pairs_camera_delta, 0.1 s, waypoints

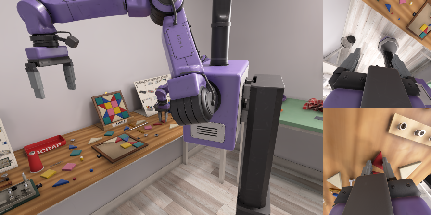R 12 90 1432, 5 94 33, 94 6 -33, 33. L -312 -53 583, 5 94 33, 45 -31 84, 94. Base. Camera 577, -5 -94 -33

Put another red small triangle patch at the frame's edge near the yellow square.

R: position x=-3 y=-30 z=-15 rotation rx=+0.0 ry=+0.1 rz=+0.0 grip=-7 | L: position x=+0 y=+0 z=+0 | base forward=+0 left=+0 turn_left=+0.0
